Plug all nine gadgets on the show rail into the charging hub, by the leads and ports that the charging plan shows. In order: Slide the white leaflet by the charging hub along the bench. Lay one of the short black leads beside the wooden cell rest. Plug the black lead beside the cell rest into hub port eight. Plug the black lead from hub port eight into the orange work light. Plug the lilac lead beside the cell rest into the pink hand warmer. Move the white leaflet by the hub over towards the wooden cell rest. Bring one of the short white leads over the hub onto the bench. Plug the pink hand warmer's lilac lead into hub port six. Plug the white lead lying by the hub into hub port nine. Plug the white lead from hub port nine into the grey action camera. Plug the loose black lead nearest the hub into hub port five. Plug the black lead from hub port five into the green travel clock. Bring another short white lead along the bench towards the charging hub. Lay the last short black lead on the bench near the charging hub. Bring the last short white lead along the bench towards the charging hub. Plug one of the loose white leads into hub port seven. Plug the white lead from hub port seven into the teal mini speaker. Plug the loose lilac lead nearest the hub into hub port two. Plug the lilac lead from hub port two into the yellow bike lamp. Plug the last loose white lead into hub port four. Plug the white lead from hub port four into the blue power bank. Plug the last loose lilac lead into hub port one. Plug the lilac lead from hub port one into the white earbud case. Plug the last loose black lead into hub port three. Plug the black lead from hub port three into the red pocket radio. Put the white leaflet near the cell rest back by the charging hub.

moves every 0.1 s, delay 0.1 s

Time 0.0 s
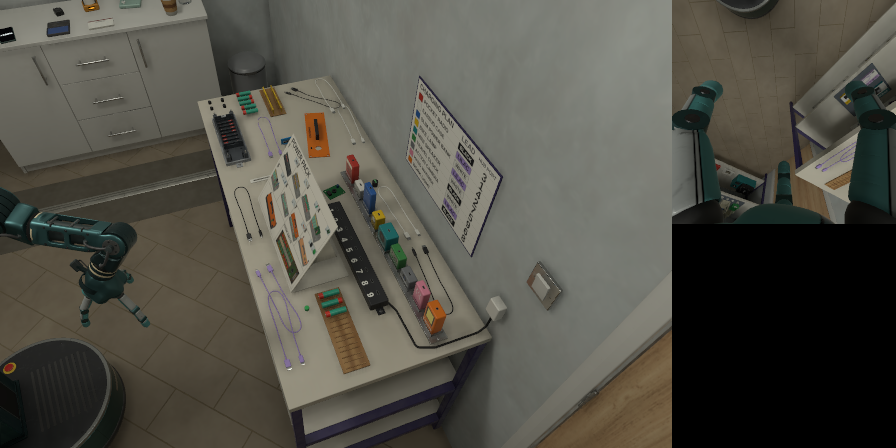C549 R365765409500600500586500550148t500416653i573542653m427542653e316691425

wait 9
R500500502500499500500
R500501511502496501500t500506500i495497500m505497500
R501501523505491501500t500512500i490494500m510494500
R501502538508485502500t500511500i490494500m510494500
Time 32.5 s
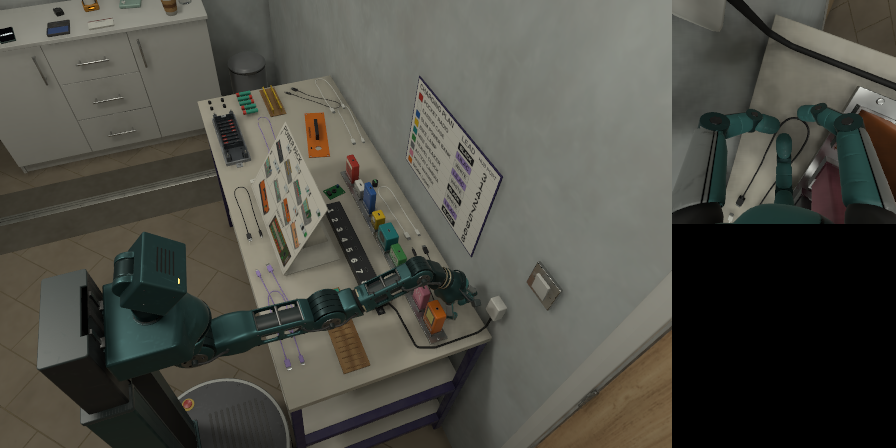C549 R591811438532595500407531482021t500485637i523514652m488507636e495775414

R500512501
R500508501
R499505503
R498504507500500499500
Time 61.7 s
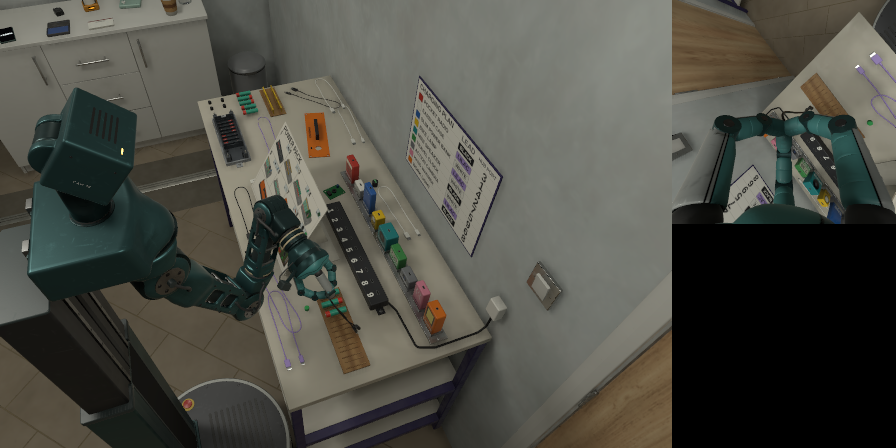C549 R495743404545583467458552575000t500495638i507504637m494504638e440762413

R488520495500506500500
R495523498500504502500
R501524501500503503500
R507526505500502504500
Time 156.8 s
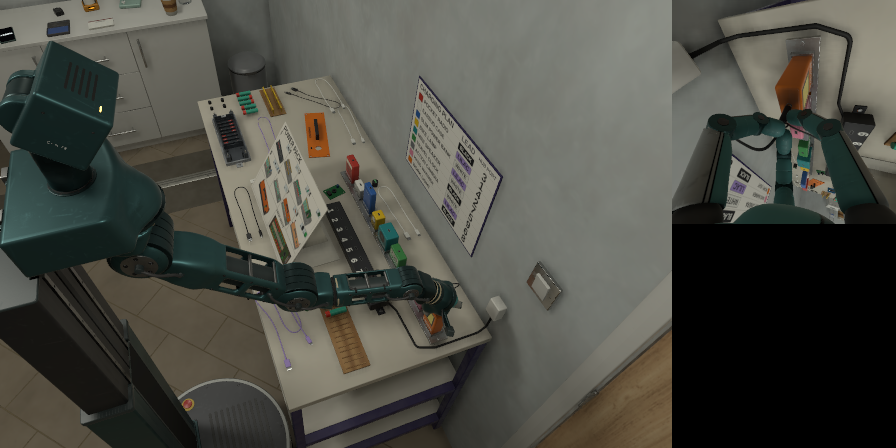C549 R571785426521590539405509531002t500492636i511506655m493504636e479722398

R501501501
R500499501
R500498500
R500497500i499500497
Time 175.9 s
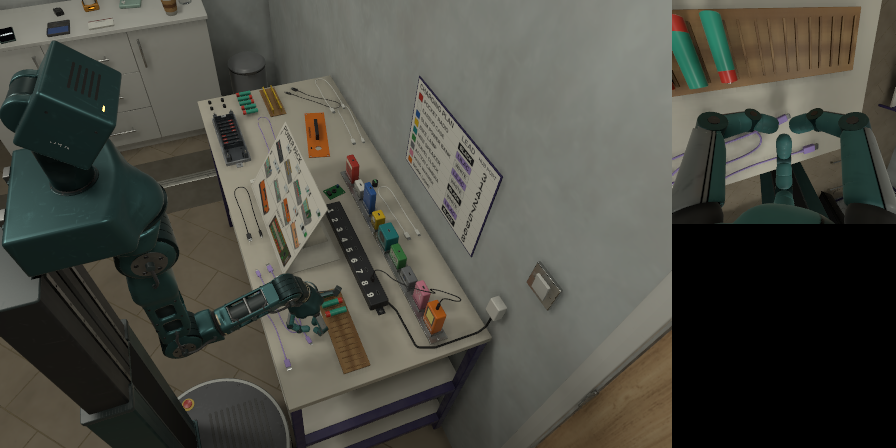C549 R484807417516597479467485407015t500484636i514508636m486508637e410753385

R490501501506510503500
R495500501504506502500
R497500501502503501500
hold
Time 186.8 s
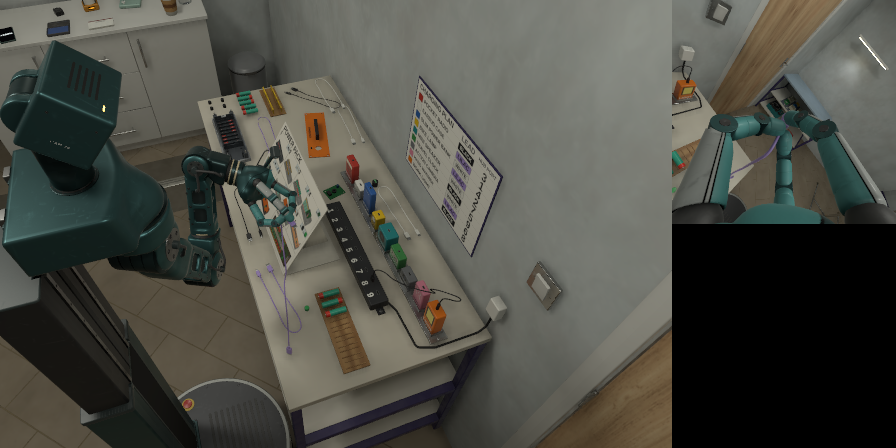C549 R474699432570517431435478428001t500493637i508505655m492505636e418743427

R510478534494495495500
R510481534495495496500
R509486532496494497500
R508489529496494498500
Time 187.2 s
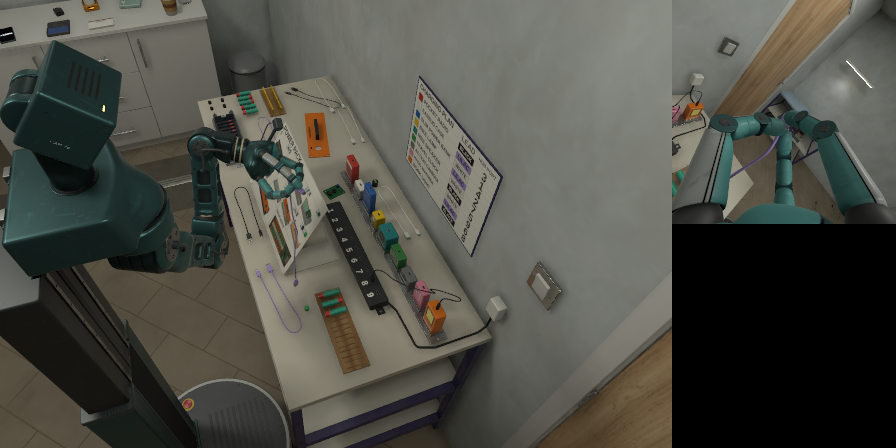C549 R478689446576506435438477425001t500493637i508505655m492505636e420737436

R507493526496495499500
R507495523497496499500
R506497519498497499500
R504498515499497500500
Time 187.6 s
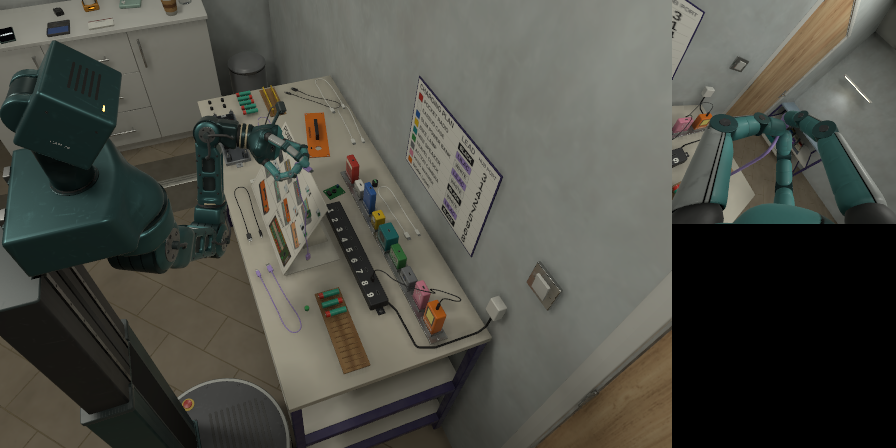C549 R482685457580501440442474423001t500493637i508505655m492505636e421734441

R503498511499497500500
R502499507
R501499503
hold
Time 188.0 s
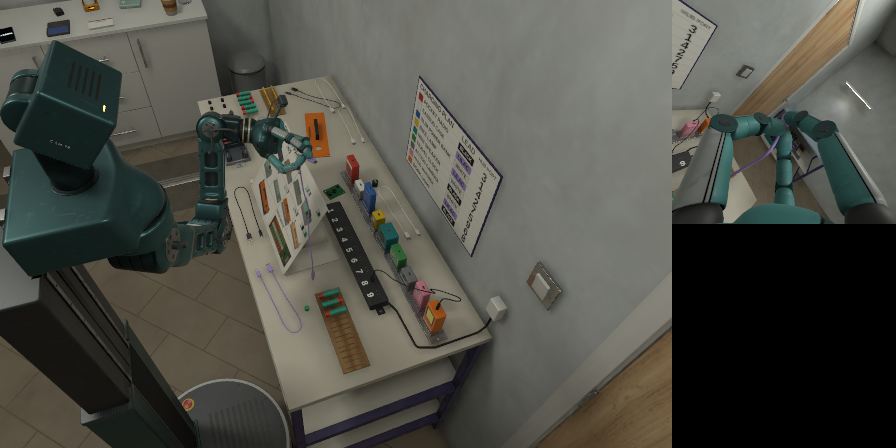C549 R483684463582500442445473421001t500493637i508505655m492505636e421732442

R500500500
hold
hold
hold
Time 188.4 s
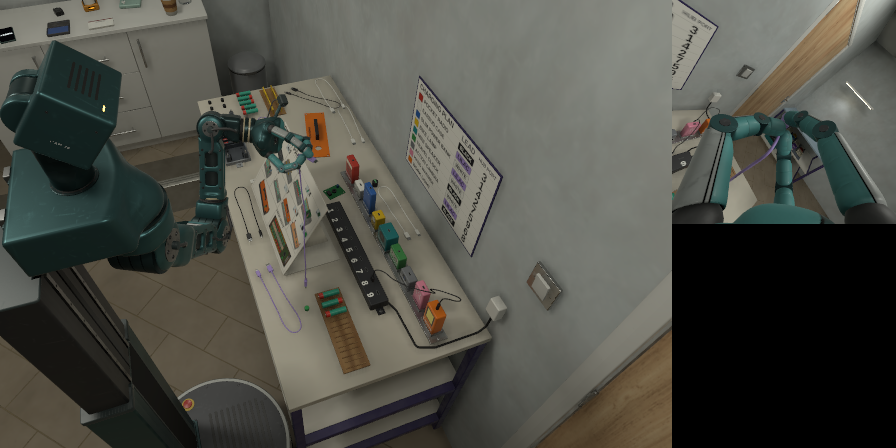C549 R483684463582500443445473421001t500493637i508505655m492505636e421732442

hold
hold
hold
hold
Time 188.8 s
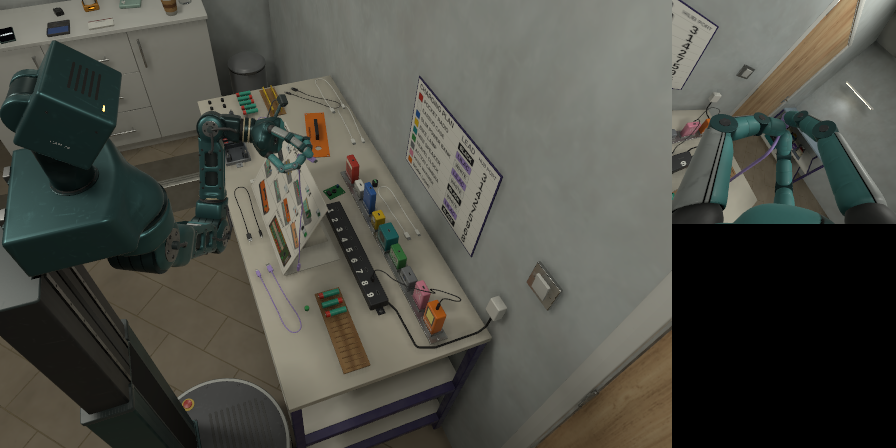C549 R483684463582500443445473421001t500493637i508505655m492505636e421732442

hold
hold
hold
hold
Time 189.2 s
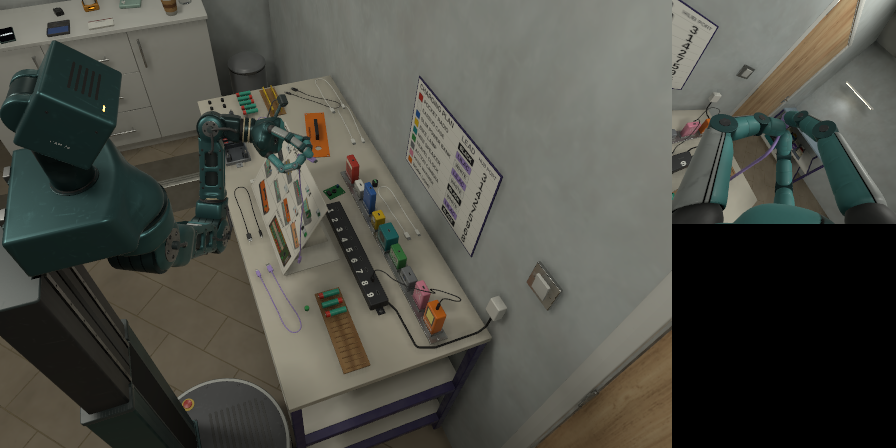C549 R483684463582500443445473421001t500493637i508505655m492505636e421732442

hold
hold
hold
hold
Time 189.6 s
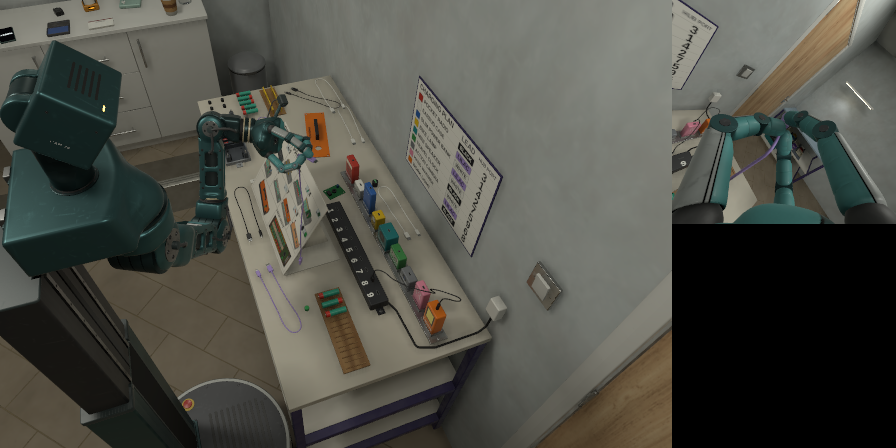C549 R483684463582500443445473421001t500493637i508505655m492505636e421732442

hold
hold
hold
hold
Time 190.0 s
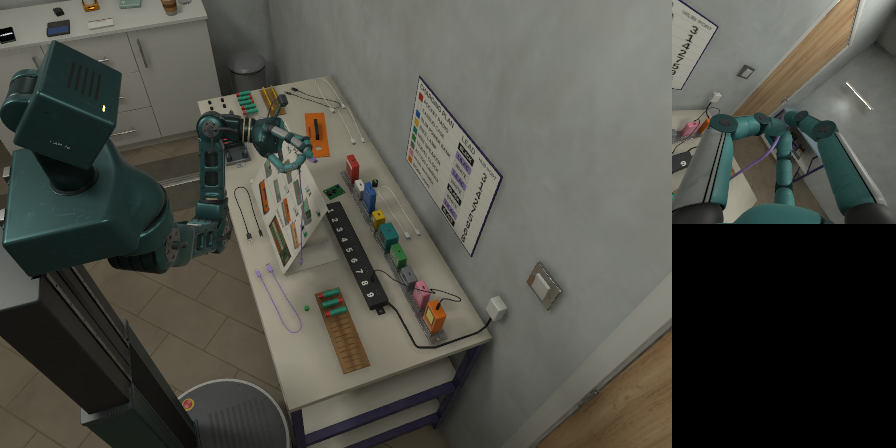C549 R483684463582500443445473421001t500493637i508505655m492505636e421732442

hold
hold
hold
hold
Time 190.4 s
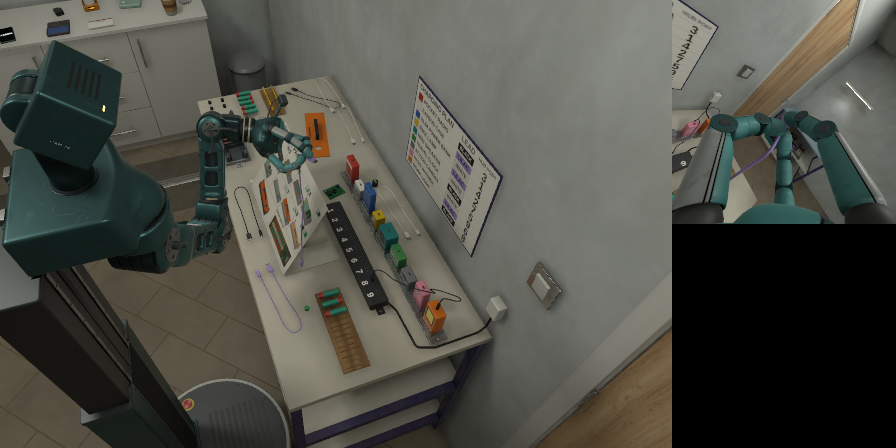C549 R483684463582500443445473421001t500493637i508504655m491505637e421732442

hold
hold
hold
hold
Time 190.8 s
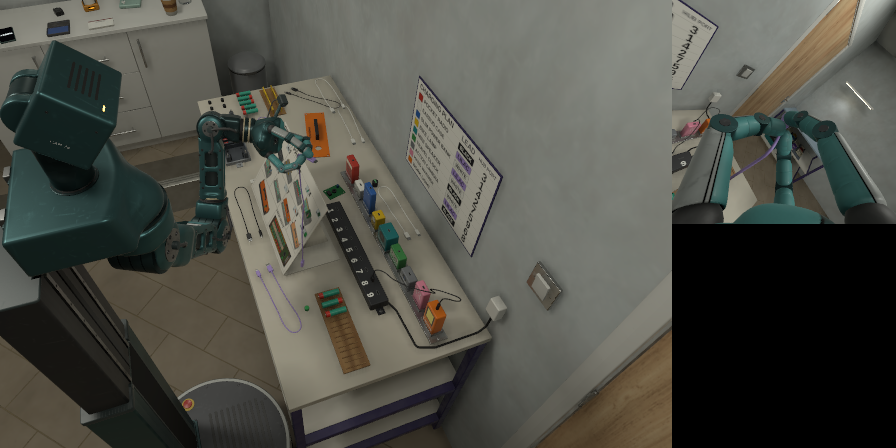C549 R483684463582500443445473421001t500493637i508504655m491505637e421732442

hold
hold
hold
hold
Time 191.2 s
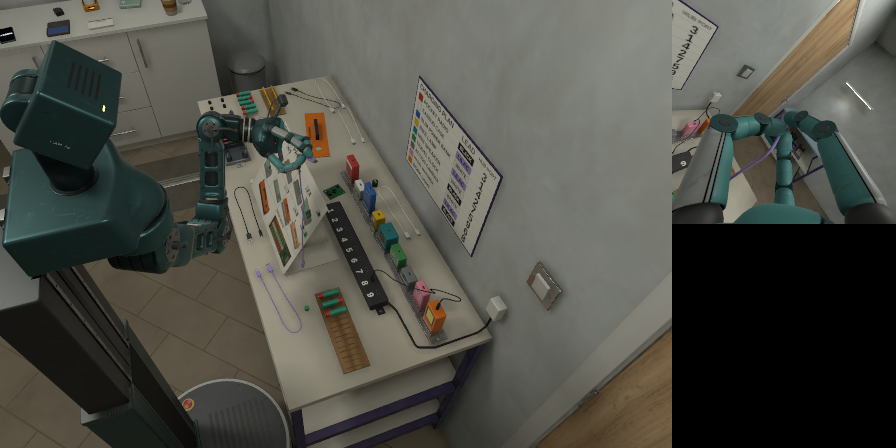C549 R483684463582500443445473421001t500493637i508504655m491505637e421732442

hold
hold
hold
hold
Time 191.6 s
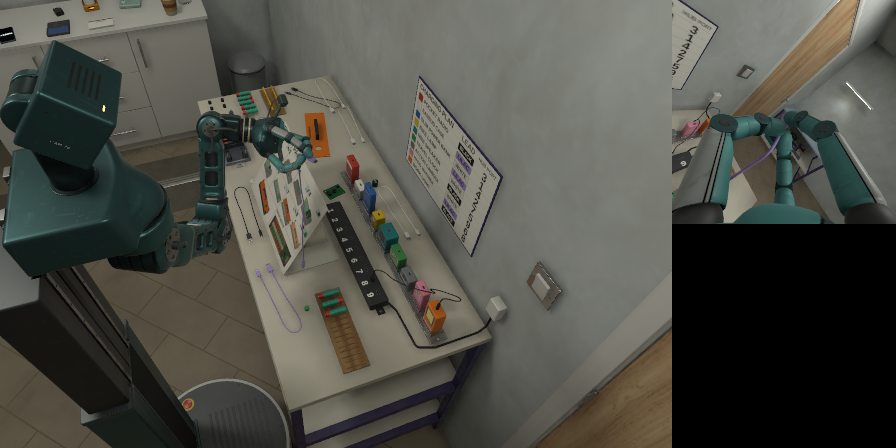C549 R483684463582500443445473421001t500493637i508504655m491505637e421732442

hold
hold
hold
R501501499499500500500
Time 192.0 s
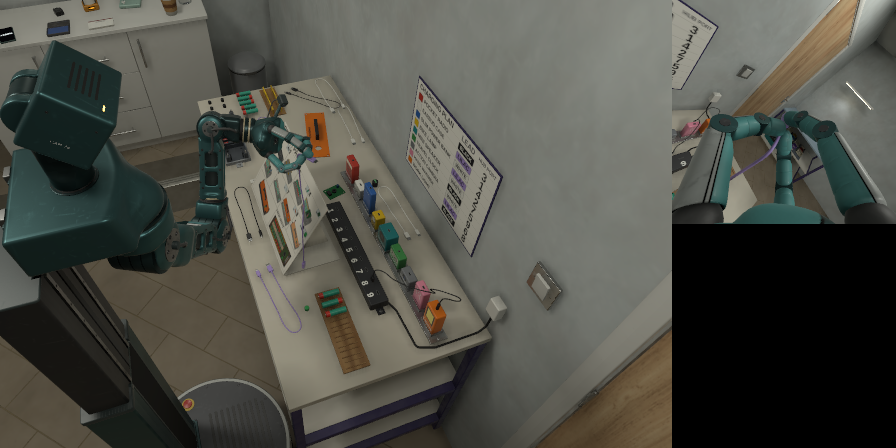C549 R483684463582500443445473421001t500493637i508504655m491505637e421732442

R503502499497499501500
R505504498495498502500
R506506498493497503500
R508509497491496504500
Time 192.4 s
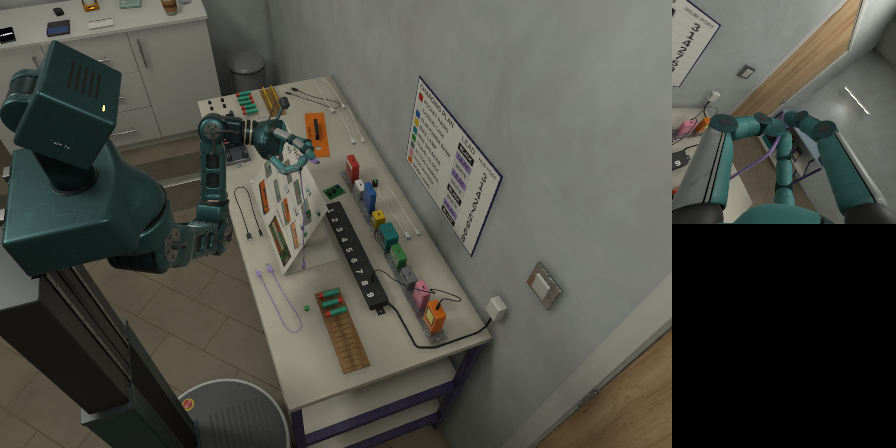C549 R485685463583499444447468422001t500493637i508504655m491505637e422733441

R510511498488495505500
R513513498485494506500
R515516499483493507500
R517519500481491508500
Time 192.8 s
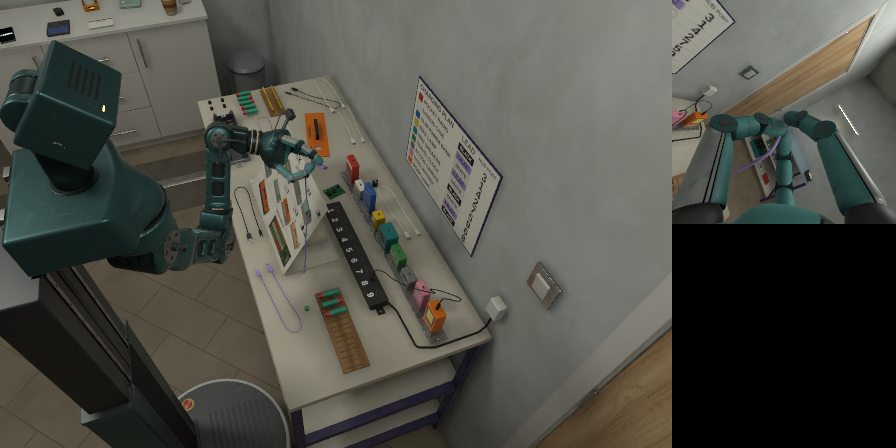C549 R489690462587495451456450426001t500493637i508504655m491505637e423736438

R518521500478489509500
R520523501476487510500
R522525502473486511500
R524527504472485511500
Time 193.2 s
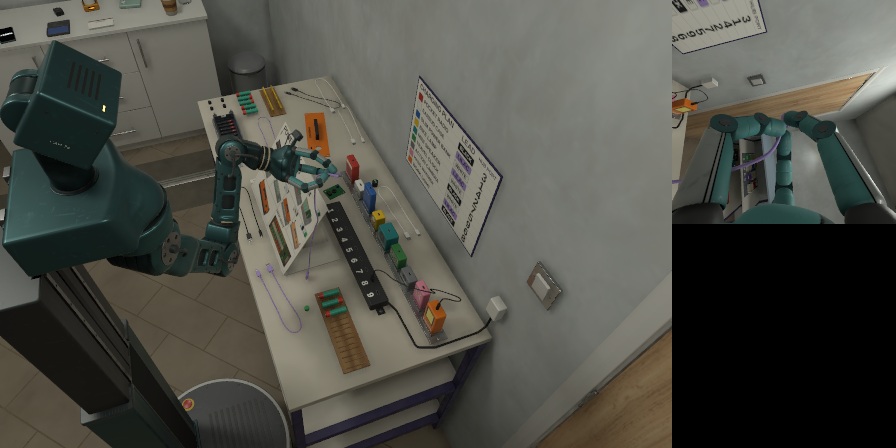C549 R497699463595494468475423441001t500493637i507504655m491505637e426740431

R525528505471484511500
R525529507471484511500
R525529508470483511500
R525528508471482511500
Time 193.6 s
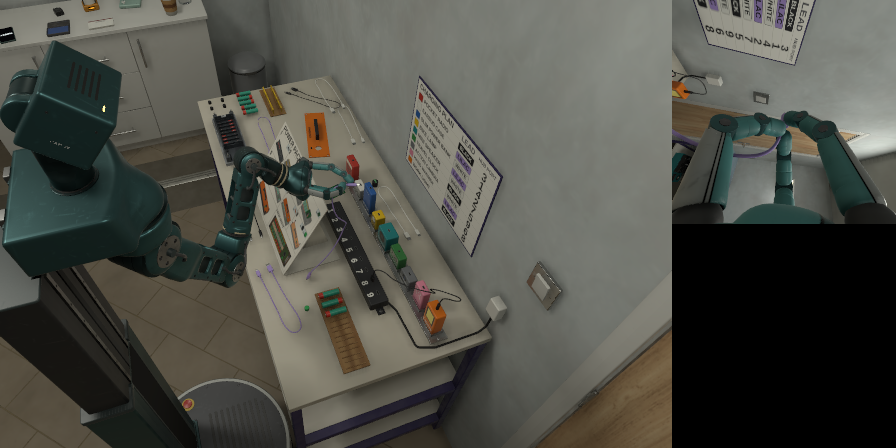C549 R508711466600501492499403476001t500493637i507504655m491505637e431742425

R526527508471481511500
R527526507471481511500
R527525506471481510500
R527524504472481510500
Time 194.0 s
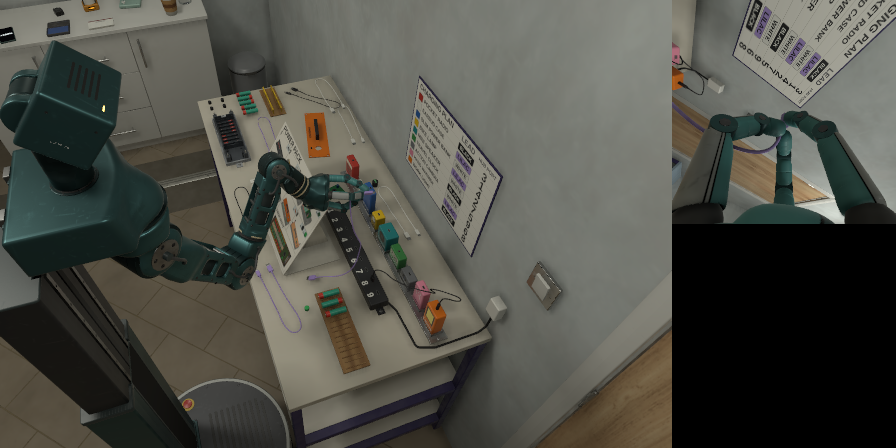C549 R519723470597518515515403520001t500493637i507504655m491505637e437741424

R528523502472480510500
R529521498472480510500
R529520495472479510500
R530519492472479509500
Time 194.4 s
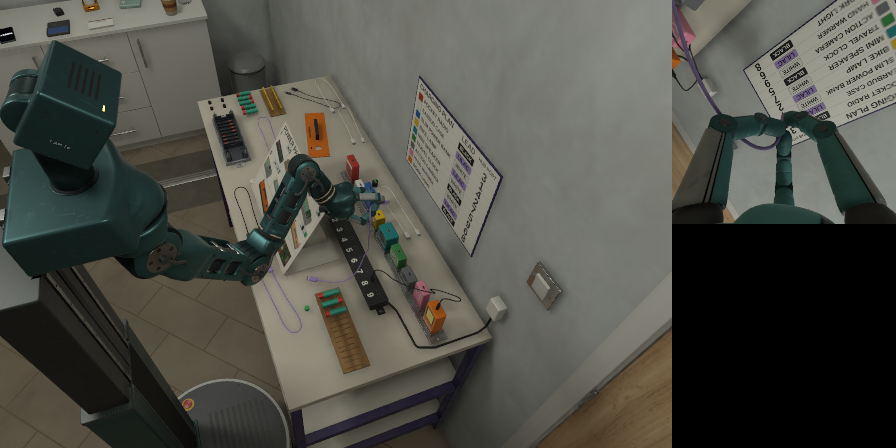C549 R530734470587540530516422560001t500493637i507504655m491505637e447737424

R530518490472479509500
R530518487472478508500
R529518485473478508500
R528518483474478508500
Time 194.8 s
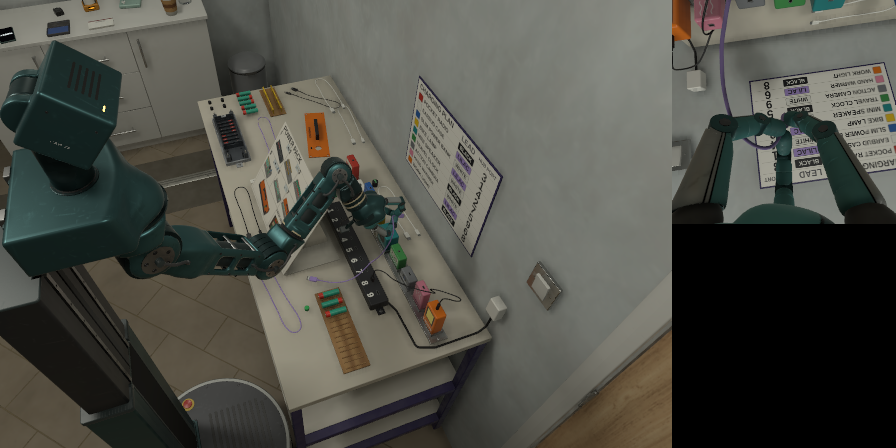C549 R543742466570563534500453588001t500493637i507504655m491505637e457731425

R527518481474477508500
R526519480474476508500
R524520480475477508500
R521518481478478507500
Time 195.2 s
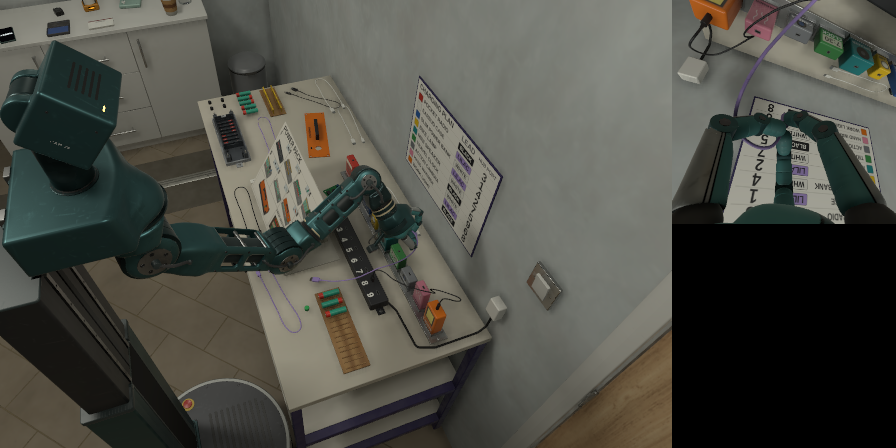C549 R554751458550582527472486595001t500493637i507504655m491505637e467723424

R519518483480479506500
R516516485482481505500
R513516486484484504500
R510515489487486504500
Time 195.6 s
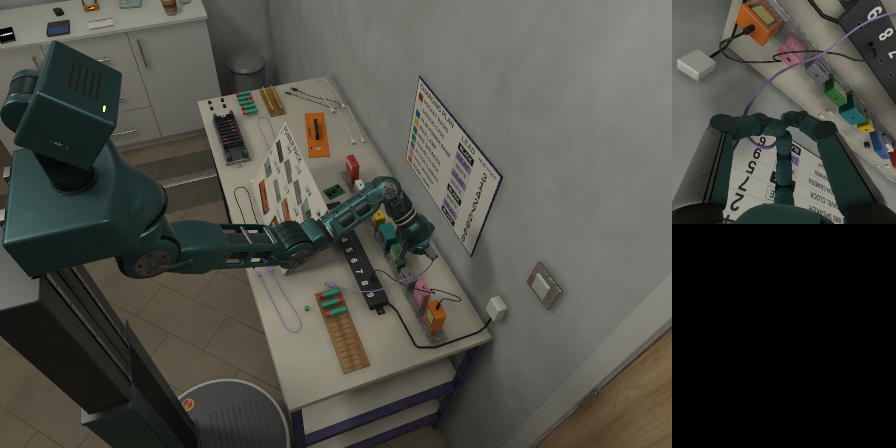C549 R561758450536592514446508584000t500493636i507504655m491505637e474717423

R508513491489487503500
R506511492491489503500
R505510494492492502500
R503507496495494501500
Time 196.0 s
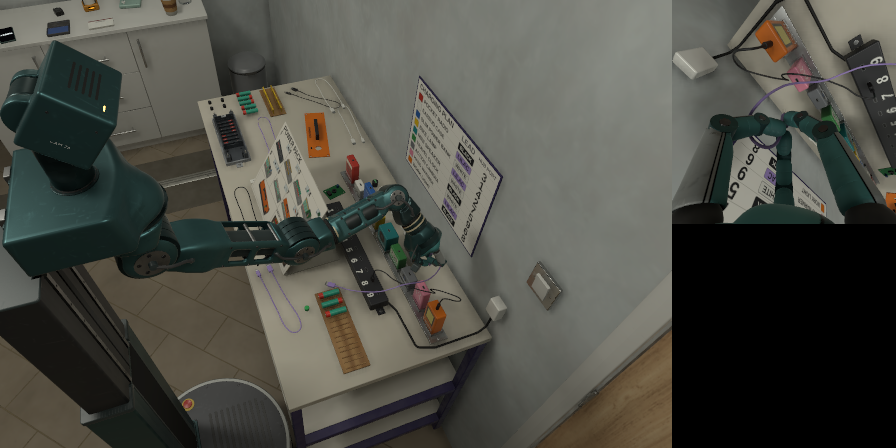C549 R564764446529596506432517571000t500493636i507504655m491505637e477713423

R501505498497496501500
hold
R501500499499499500500
hold
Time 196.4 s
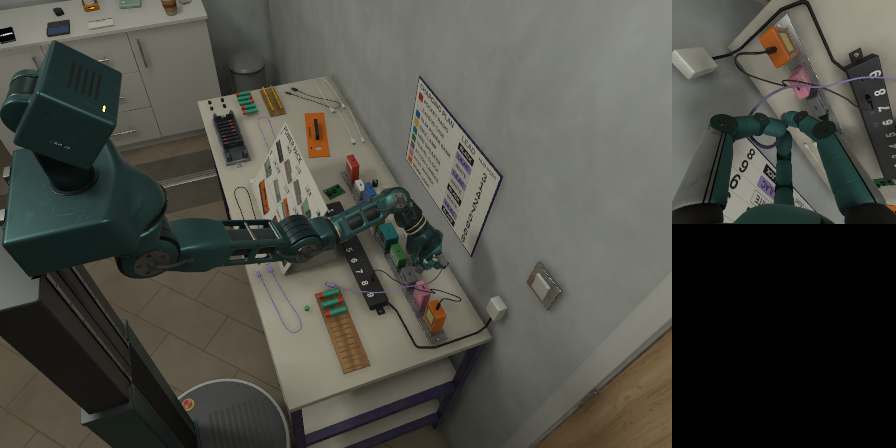C549 R564766445528596503428519567000t500493636i507504655m491505637e478711423

R500500500500500500500
hold
R500505500e500506500
R500513500e500514500
R500521500e500521500
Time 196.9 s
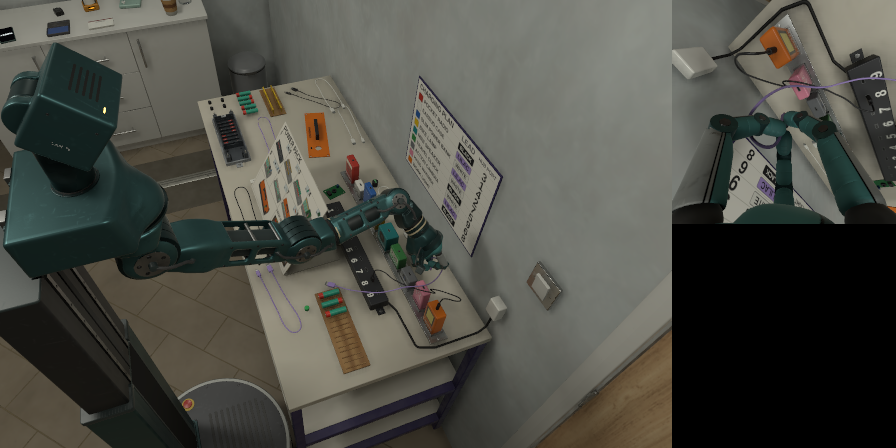C549 R565767445528596503428519567000t500493636i507504655m491505637e478712423

R500526500e500523500
R500528500e500523500
R500525500e500522500
R500521500e500522500
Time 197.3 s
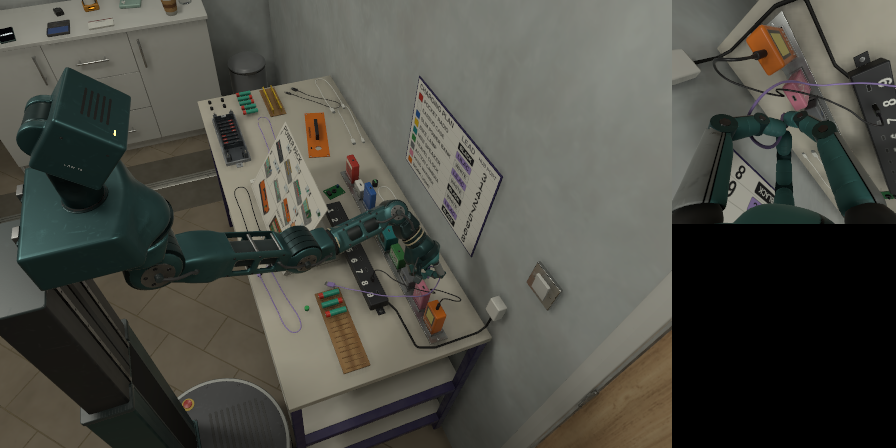C549 R564778445528596503428519567000t500493636i507504655m491505637e478721423

R500514500e500522500
hold
R500501500
hold
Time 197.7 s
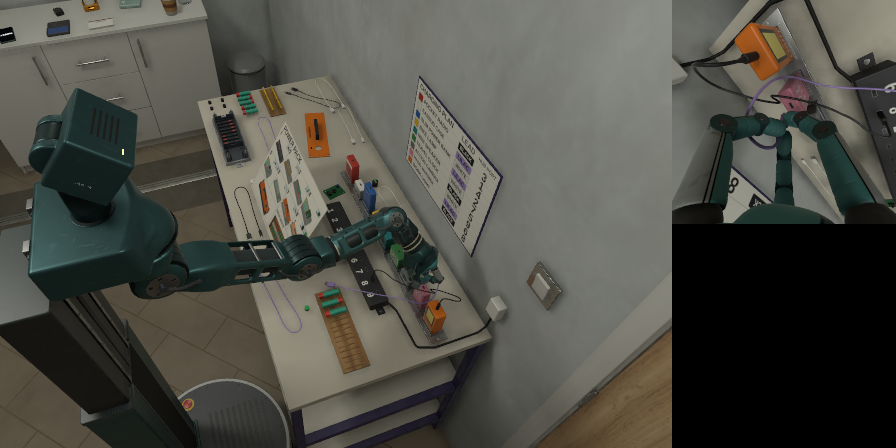C549 R565783445528596503428519567000t500493636i507504655m491505637e478729423

R499501500
hold
Ri502501500
Ri504502500
Ri505503500
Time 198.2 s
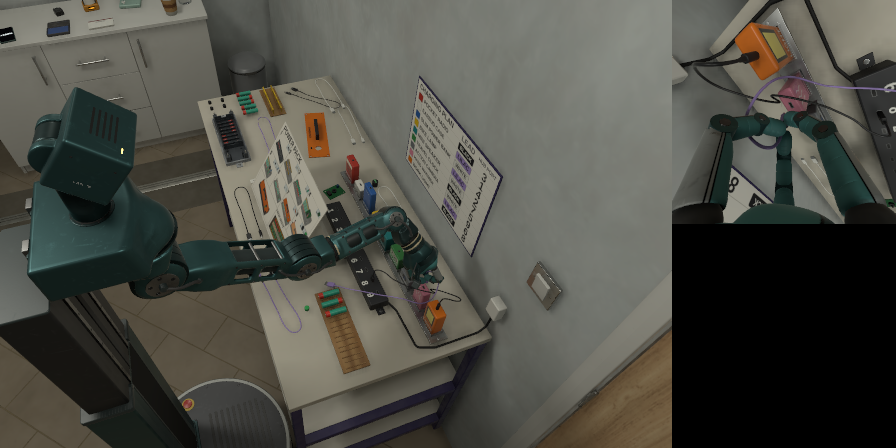C549 R564783445528596503428519567001t500493636i508504655m491505637e478728423

hold
Ri501500500
Ri498499500
hold
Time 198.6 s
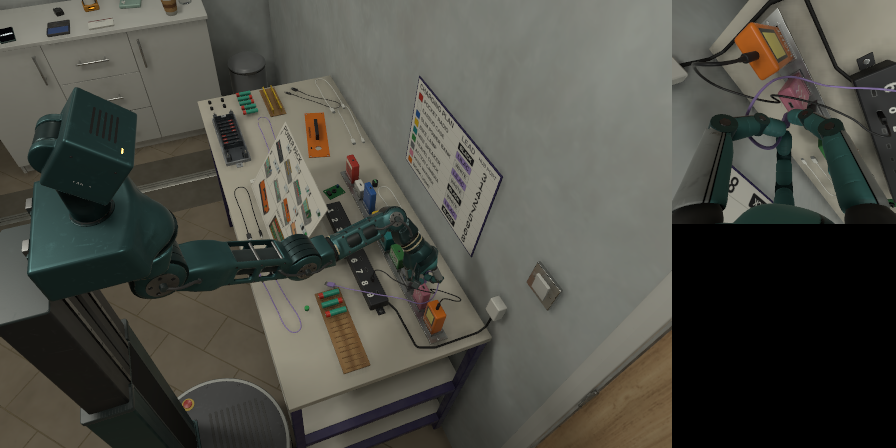C549 R564783445528596503428519567004t500493636i512507655m491505637e478728423

hold
hold
hold
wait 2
Re500505500
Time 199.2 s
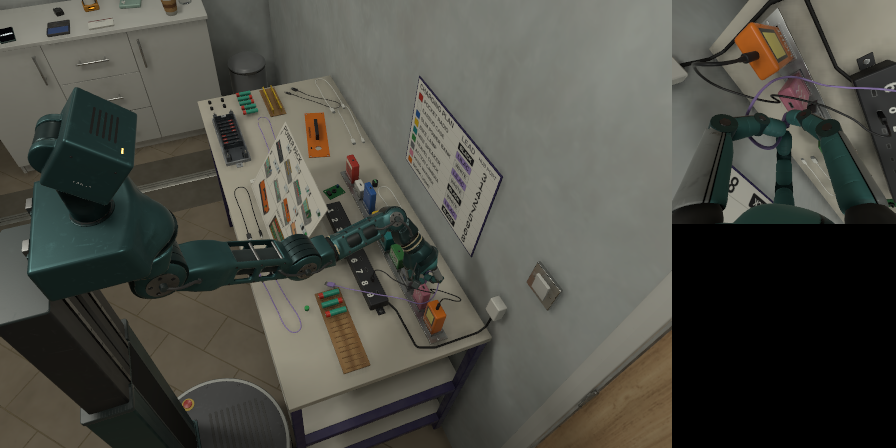C549 R564783445528596503428519567003t500493636i510506655m491505637e478728423

R500499500e500510500
Re500513500
Re500513500
Re500514500
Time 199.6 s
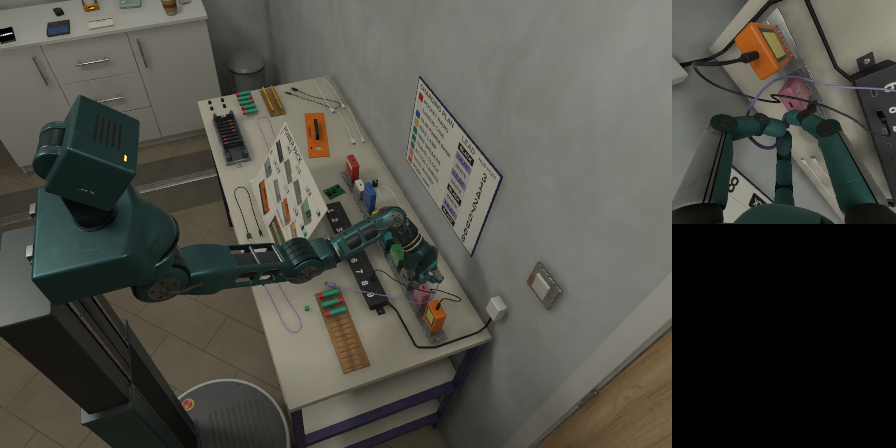C549 R564783445528596503428519567003t500493636i510506655m491505637e478732423

Re501516500
Re501517501
Re502517501
Re502517501
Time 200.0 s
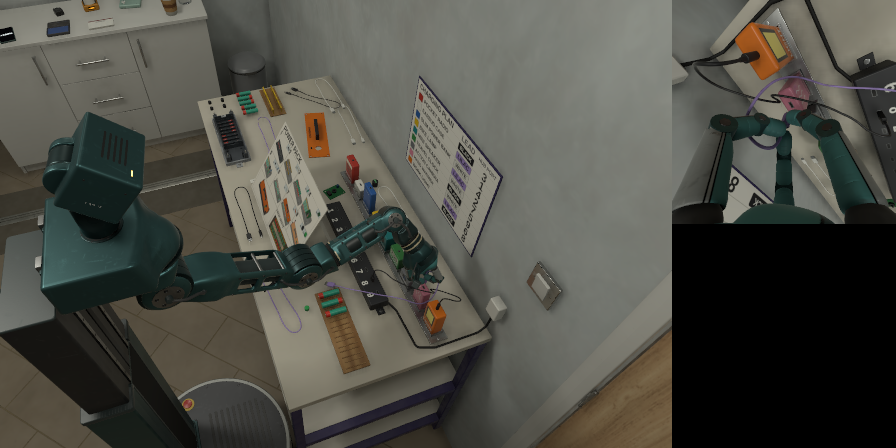C549 R564783445528596503428519567003t500493636i510506655m491505637e478738423

Re503517502
Re503516502
Re503514502
Re503513502
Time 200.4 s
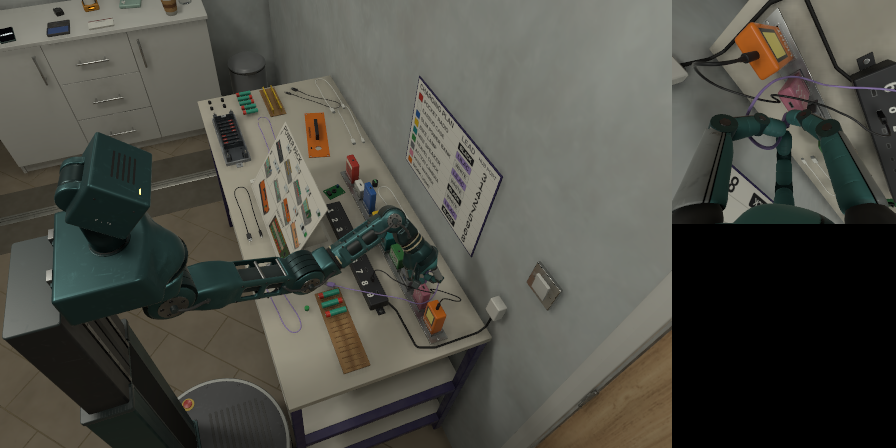C549 R564783445528596503428519567003t500493636i510506655m491505637e480745424

Re503513502
R500500500e503511502
Re502509501
Re502507501
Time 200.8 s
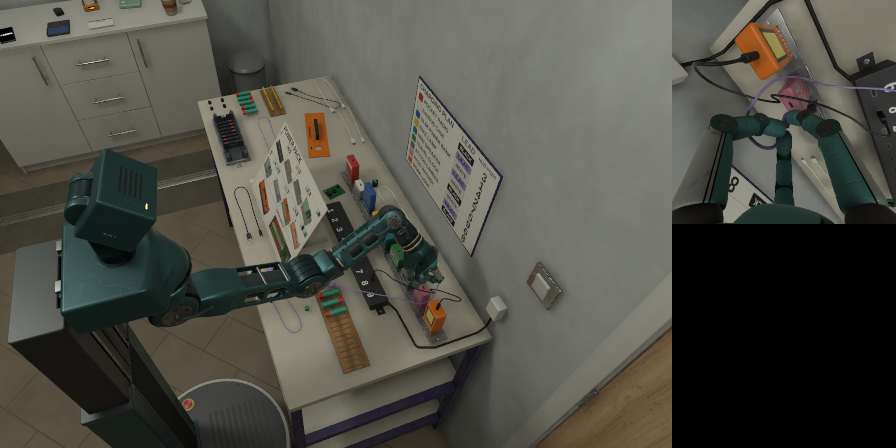C549 R564783445528596503428519567003t500493636i510506655m491505637e481751424

R500501500
Re501504501
hold
hold
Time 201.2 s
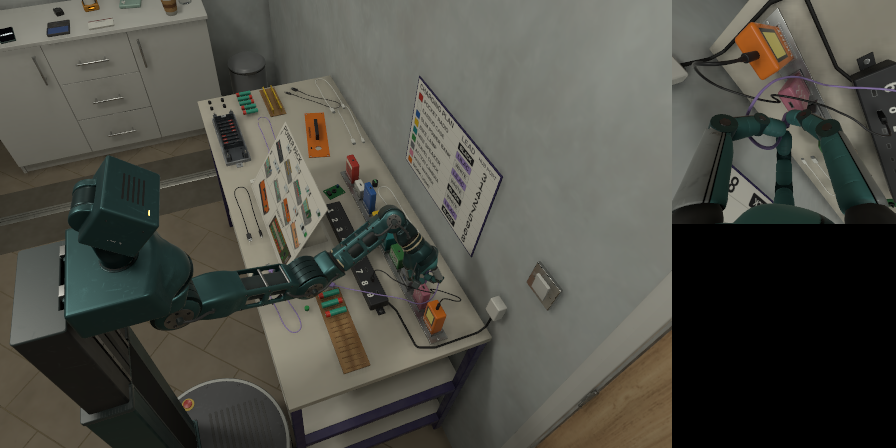C549 R564783445528596503428519567003t500493636i510506655m491505637e482753425

hold
hold
R500503499498501502500
R500504499496502504500
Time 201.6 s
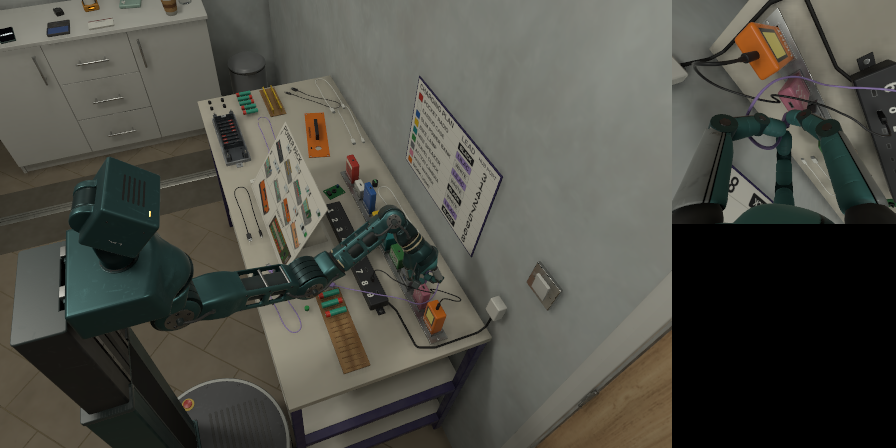C549 R564783445528596503428519567003t500493636i510506655m491505637e482753425

R501504499496503505500
R501504499496502504500
R500503499497501503500
hold
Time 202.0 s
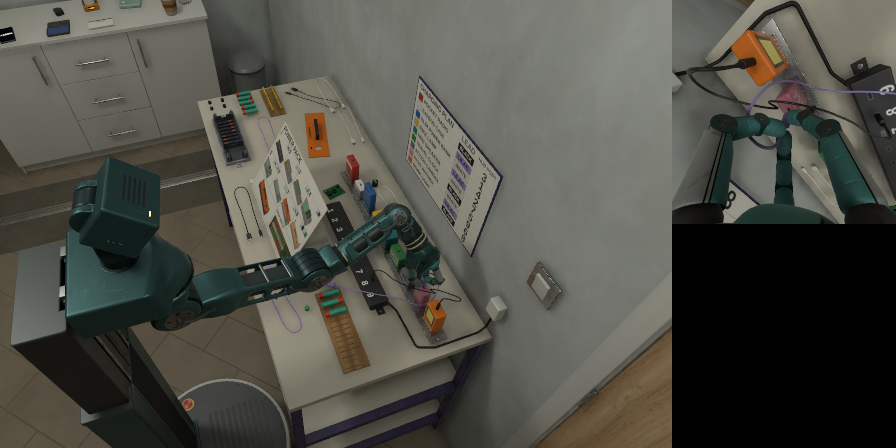C549 R565785444521598496429518568003t500493636i510506655m491505637e484747426

R500499499
hold
hold
hold
hold
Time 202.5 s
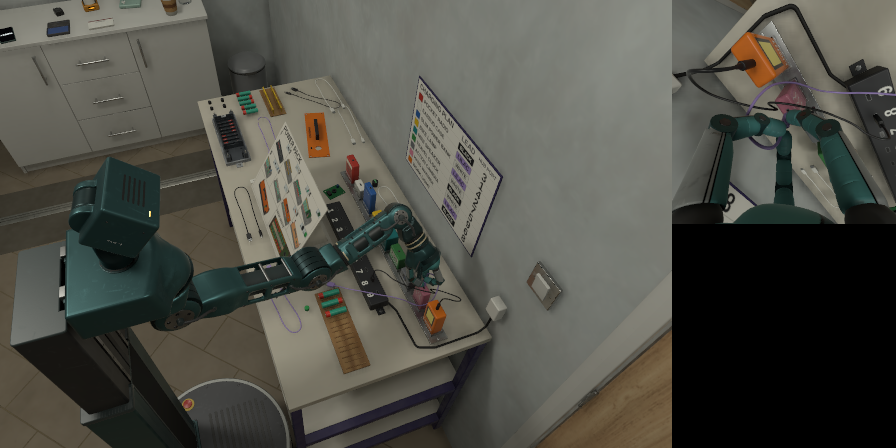C549 R564785444521598495429518568003t500493636i510506655m491505637e484746427

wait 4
R501502501
R501503502
R501503501
R500504500
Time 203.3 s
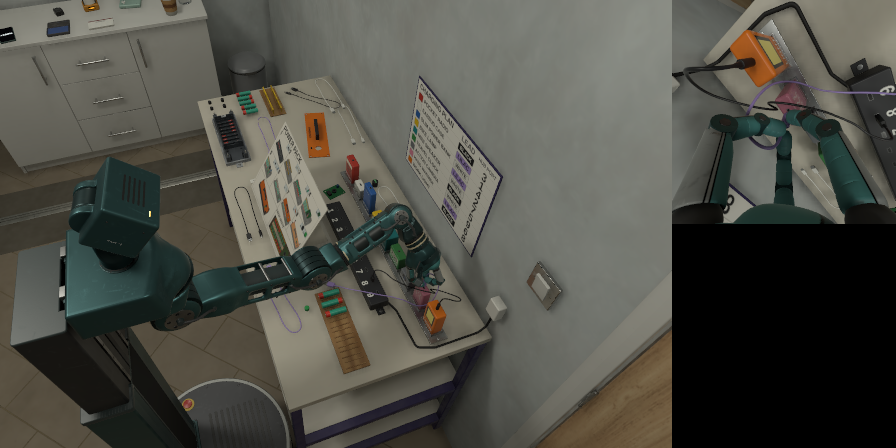C549 R565786444521598495429518568003t500493636i510506655m491505637e484745427

R500505500
R500506500
R500506500
R500509500
